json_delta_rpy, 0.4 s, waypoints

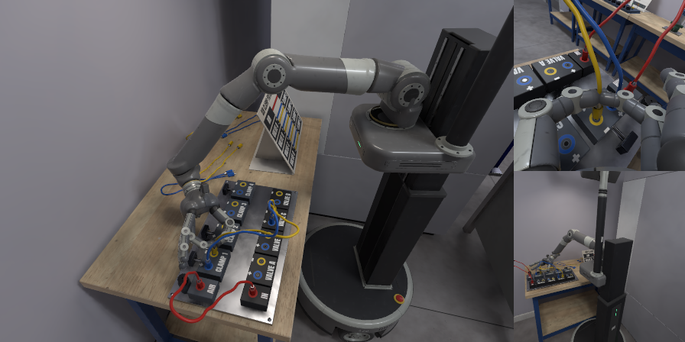R 583 363 97, -47 81 -35, 82 55 17, 0, tips 0 -11 158, 30 95 176, 0 7 159, -30 94 176. Base. Camera 430 793 747, 6 -76 -65, -100 -6 -2

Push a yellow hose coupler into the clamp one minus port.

{"arm": {"position": {"x": 7.9, "y": -3.1, "z": -4.9}, "thumb": {"thumb_x": 0.0, "thumb_y": 15.9, "thumb_z": -10.4}, "index": {"index_x": 0.0, "index_y": -0.4, "index_z": -0.1}, "middle": {"middle_x": 0.0, "middle_y": -25.1, "middle_z": -17.9}, "ring": {"ring_x": 0.0, "ring_y": -0.3, "ring_z": 0.4}}}
